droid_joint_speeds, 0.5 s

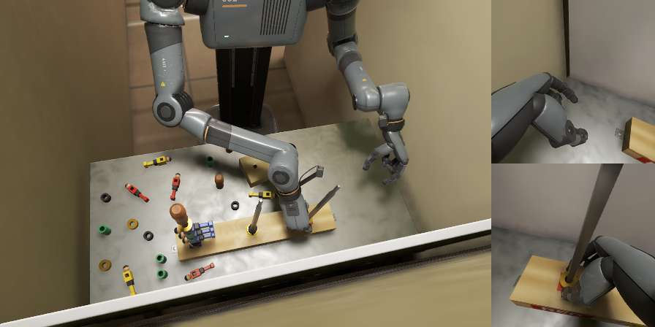R joints 39 12 -60 82 12 -61 86, 582 123 63, -4 40 -91, 99 -9 -9, 15, tips 16 23 124, 25 64 125, 6 45 64, -14 43 57. L joints -18 22 1 132 10 -71 73, 482 337 151, 38 -43 -82, -63 -77 11, 32, tips 17 -13 123, 27 -80 125, 6 -44 75, -13 -40 66. Torso joints 615. Camera 770 -117 949, -40 8 -91, 10 99 4

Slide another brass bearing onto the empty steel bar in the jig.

[0.00, 0.01, 0.00, 0.01, 0.00, 0.00, -0.01, 0.78, -0.002, -0.023, 0.002, 0.003, 0.025, 0.004, 0.000, 0.000, 0.002, 0.000, -0.001, 0.000, 0.00, 0.00, 0.00, 0.00, 0.00, 0.00, 0.00, 0.67, 0.000, 0.000, 0.000, 0.000, 0.000, 0.000, 0.000, 0.000, 0.000, 0.000, 0.000, 0.000, 0.000]
